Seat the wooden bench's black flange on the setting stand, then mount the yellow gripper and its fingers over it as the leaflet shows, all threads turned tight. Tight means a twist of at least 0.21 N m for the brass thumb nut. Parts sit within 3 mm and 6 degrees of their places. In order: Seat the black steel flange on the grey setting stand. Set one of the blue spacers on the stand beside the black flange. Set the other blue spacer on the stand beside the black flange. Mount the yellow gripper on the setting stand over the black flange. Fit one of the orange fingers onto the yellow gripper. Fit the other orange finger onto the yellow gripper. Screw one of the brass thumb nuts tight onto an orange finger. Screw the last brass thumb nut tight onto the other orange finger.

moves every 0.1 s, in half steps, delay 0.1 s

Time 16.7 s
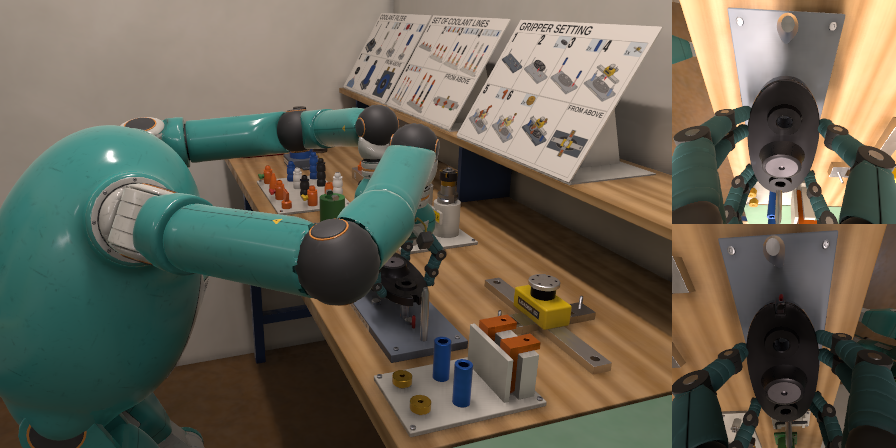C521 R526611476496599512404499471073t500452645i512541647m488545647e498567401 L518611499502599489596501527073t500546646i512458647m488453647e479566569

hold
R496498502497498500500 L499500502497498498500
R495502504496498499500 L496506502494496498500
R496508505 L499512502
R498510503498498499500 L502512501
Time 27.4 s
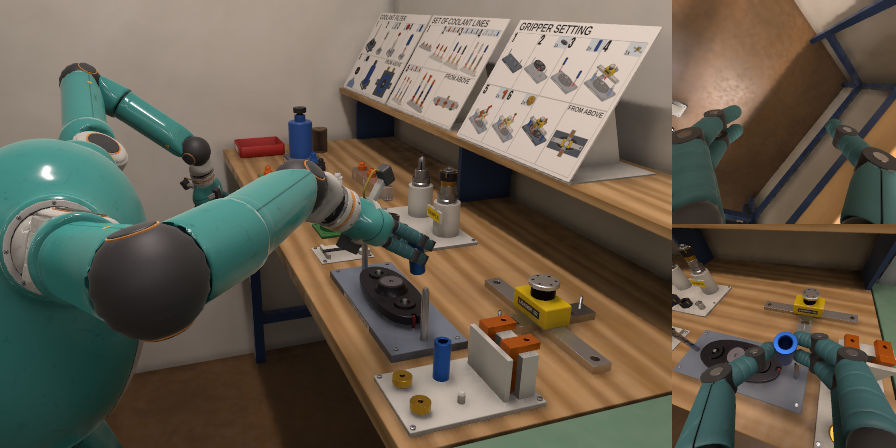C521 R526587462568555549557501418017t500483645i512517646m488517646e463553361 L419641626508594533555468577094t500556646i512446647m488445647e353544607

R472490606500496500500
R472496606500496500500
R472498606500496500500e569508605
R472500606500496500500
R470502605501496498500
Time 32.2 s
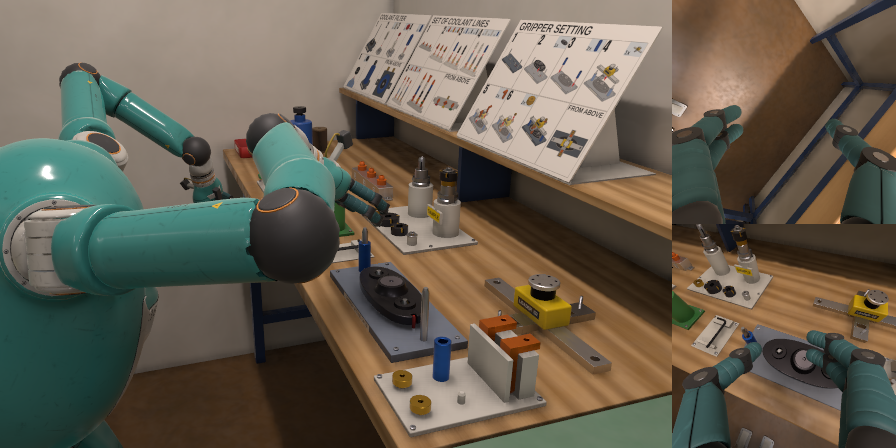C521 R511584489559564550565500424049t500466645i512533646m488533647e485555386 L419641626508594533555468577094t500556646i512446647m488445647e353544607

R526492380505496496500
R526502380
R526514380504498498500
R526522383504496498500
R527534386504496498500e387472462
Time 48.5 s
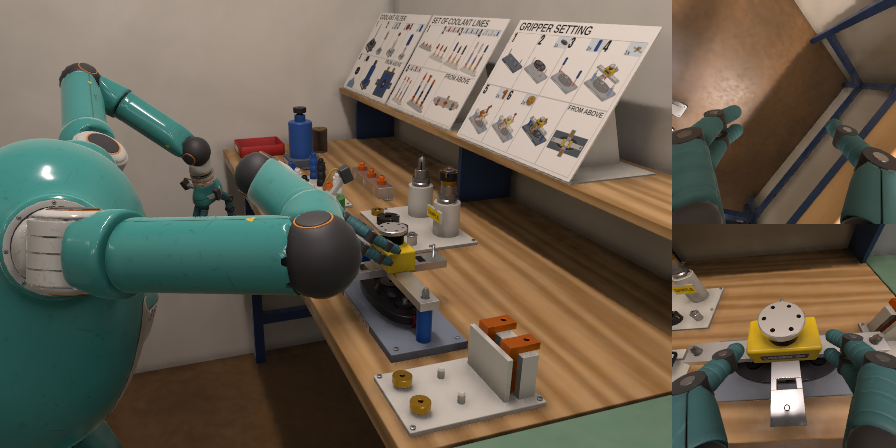C521 R515596486578558524527504404091t500446646i512554647m488554647e494565401 L419641626508594533555468577094t500556646i512446647m488445647e353544607

R518476461540538534500
R537480453549550541500
R545486449554560545500
R544490450553568546500
R544492453550572547500
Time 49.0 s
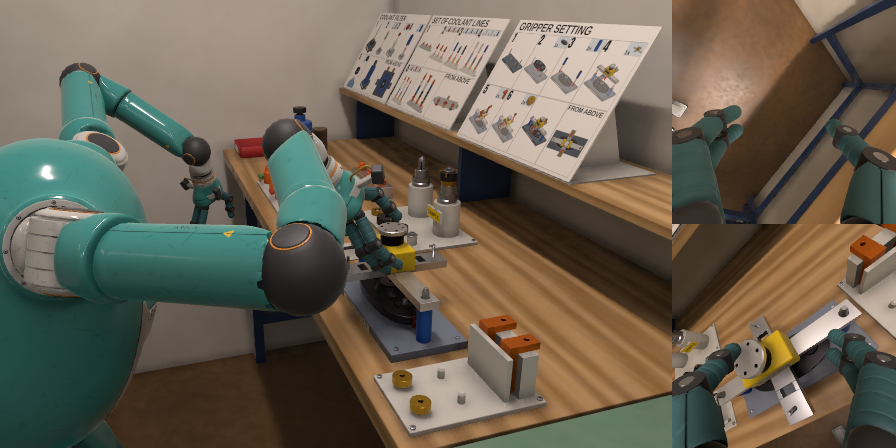C521 R522591474565574520476544414096t500442646i512556647m488556647e489564390 L419641625508594533555469577094t500556646i512446647m488445647e353544607

R545496456547574544500
R543498455541578542500
R542500456538580540500e500498500
R544500458533582539500
R545500456529586538500
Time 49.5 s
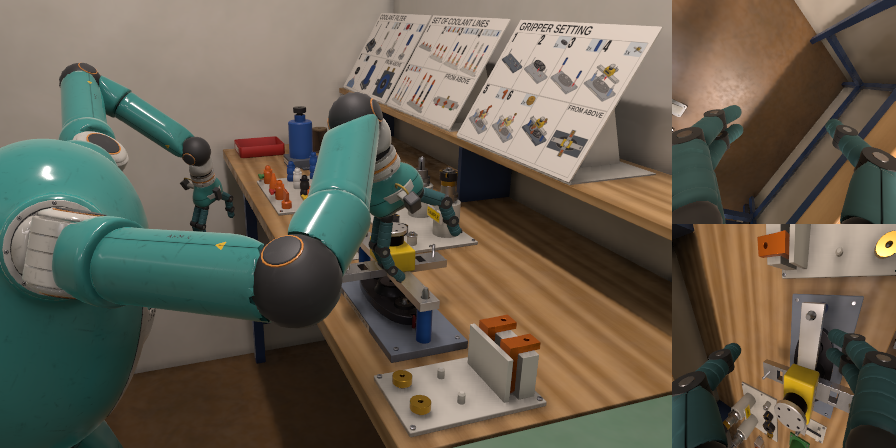C521 R533591462542590513414544477096t500442646i512556647m488556647e488566387 L419641626508594533555469577094t500556646i512446647m488445647e353544607

R545502459526588536500
R545506459521588535500e507484518
R546508457517590535500e506472519
R548508451511592533500e508470526
R550514452505592531500e511474535
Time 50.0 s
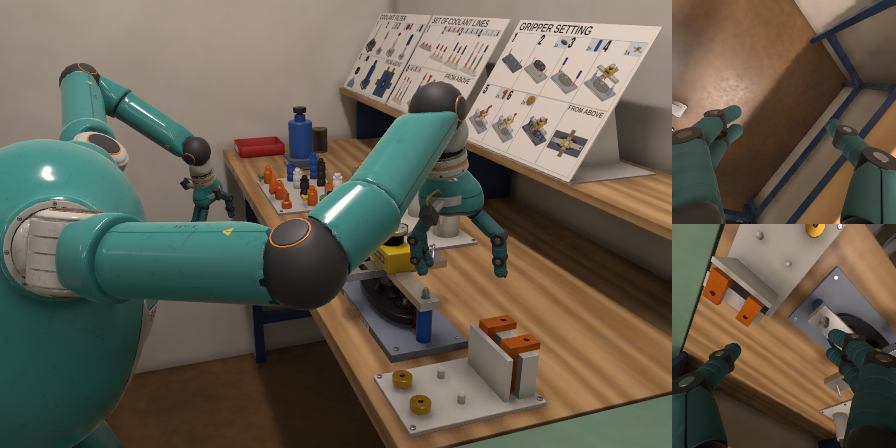C521 R545593449517598507419510558096t500442646i512556647m488556647e490563391 L419641626508594533555468577094t500556646i512446647m488445647e353544607

R546518457500582527500e512478541
R540518462497568520500
R528516476498546513500
R514514488498526506500
R505508496499512502500
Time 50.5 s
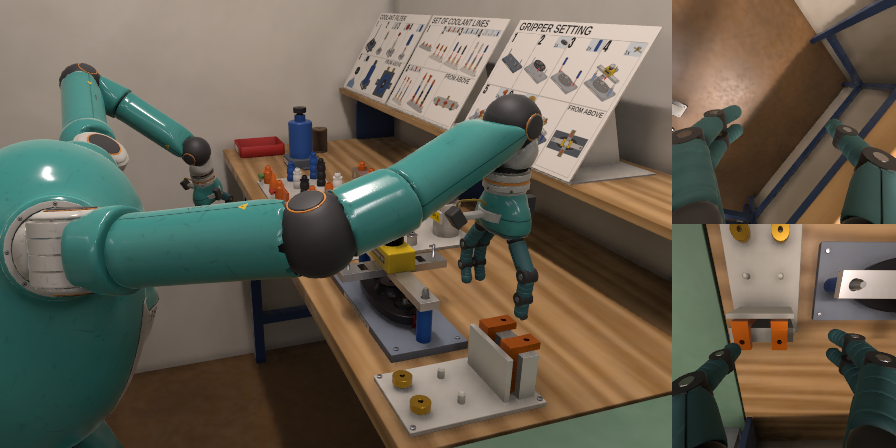C521 R555598440499600501468498595096t500442646i512556647m488556647e493559401 L419641626508594533555468577094t500556646i512446647m488445647e353544607

R501504498
hold
hold
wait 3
R502500501
hold
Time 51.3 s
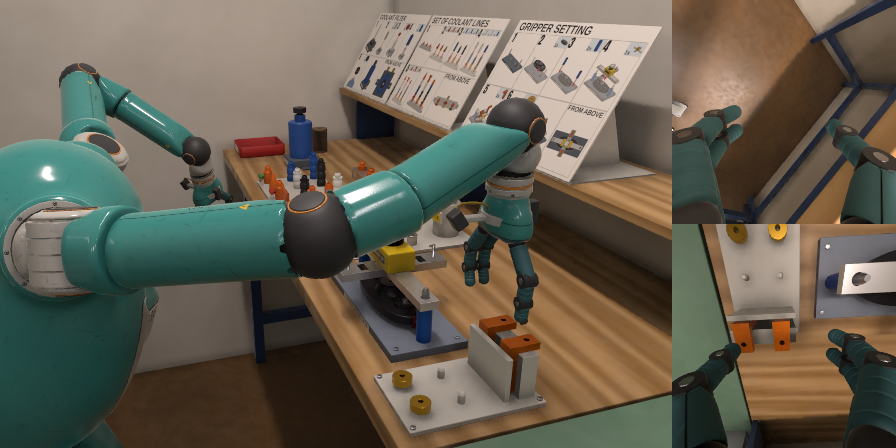C521 R555599439499600501471499596096t500442646i512556647m488556647e493560401 L419641626508594533555468577094t500556646i512446647m488445647e353544607

hold
R500500500
hold
Rt500507500i500497500m500497500
R501502498t500515500i500489500m500489500
R501504498t500513500m500489500
R501506498i500489500m500489500
R500506500i500489500m500489500
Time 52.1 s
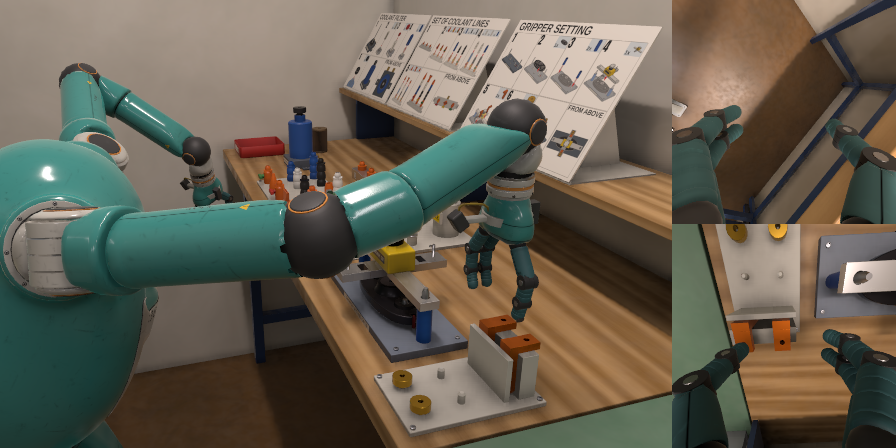C521 R555599439499600501471499596077t500454646i512548647m488548647e493560402 L419641626508594533555468577094t500556646i512446647m488445647e353544607

R500508500498500499500t500502500i500489500m500488500
R501512498t500504500i500488500m500488500
R502524497t500507500i500488500m500488500
R504534498498500499500t500511500i500489500m500489500
R503534500t500512500i500494500m500494500
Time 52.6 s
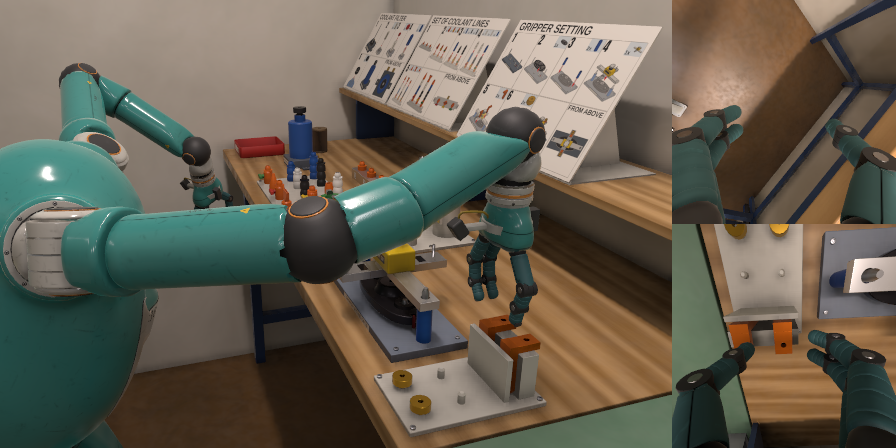C521 R555603439499600500471499596056t500459646i512533647m488532647e493561401 L419641626508594533555468577094t500556646i512446647m488445647e353544607

R500526500t500508500i500499500m500499500
R500516500t500506498i500493498m500493498
Rt500503500i500498500m500499500
Rt500506499i500495499m500495499
Rt500510498i500494499m500494499
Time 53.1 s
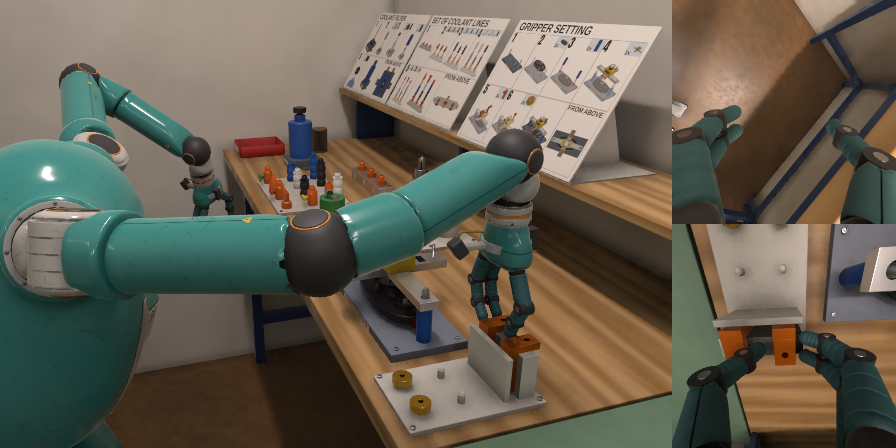C521 R556609439500600500471500596035t500472645i512524646m488524646e493564400 L419641626508594533555468577094t500556646i512446647m488445647e353544607

Rt500505500i500497500m500497500
Rt500510501i500501500m500501500
Rt500508502
Rt500505500i500499500m500500501
Rt500501498i500494499m500494499
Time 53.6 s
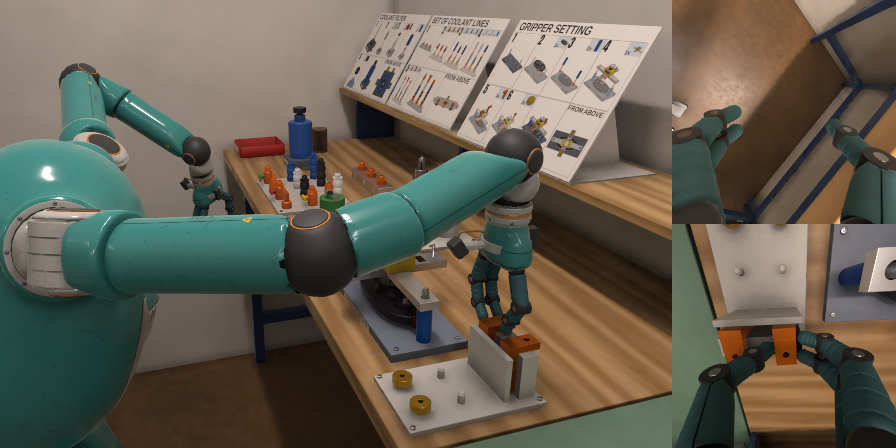C521 R556608439500600500471500596023t500483646i512523646m488523646e493564400 L419641626508594533555468577094t500556646i512446647m488445647e353544607

Rm500492499
R500498500t500505498i500491499m500490498
R500484500t500508498
R500466500t500509497
R499442502t500511496i500494498m500493498
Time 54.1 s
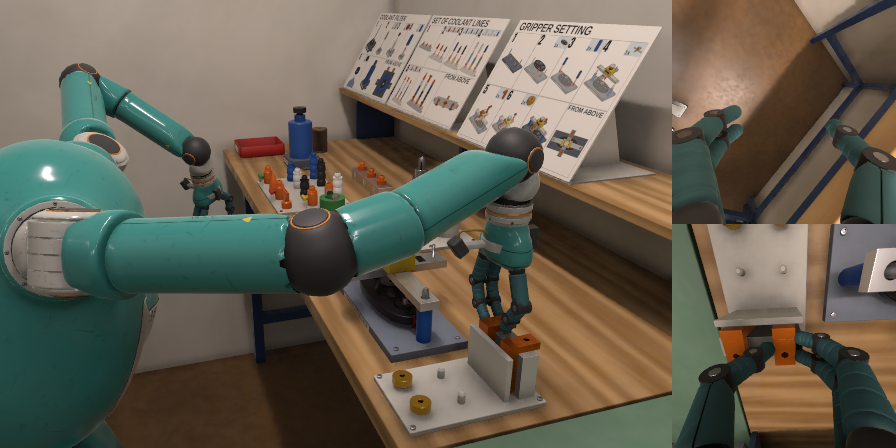C521 R556607439499600500471500596020t500482645i512519646m488519646e493564400 L419641626508594533555468577094t500556646i512446647m488445647e353544607

R499424502t500511496i500493498m500491498
R496426509t500512495i500492497m500490497e501452526
R492442521e498454523
R485456548t500513495i500490497m500489496e501458533
R476468577499500502500e499472542
